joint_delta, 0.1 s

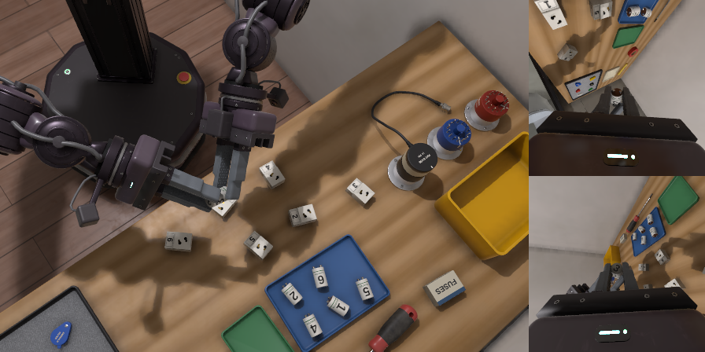R joints 75 -1 -83 69 -20 1 -36, 557 319 203, 25 92 -31, 23 -36 -90, 20. L joints 41 101 -53 128 -17 -19 57, 538 345 193, 86 -12 -50, 44 67 60, 20. Torso joints 667. Camera 762 350 883, -34 7 -94, -1 100 8

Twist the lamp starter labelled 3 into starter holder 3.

R501501501501499502501480 L500498500499497498499513
